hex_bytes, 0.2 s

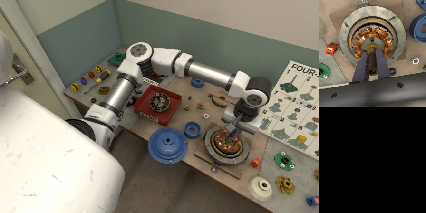R 263 579 342, 0 100 0, -84 0 54, 14. Base. Camera 1499, 0 77 63, 100 1 0

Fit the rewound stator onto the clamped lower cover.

7FD7FD851800800800FFF800800800
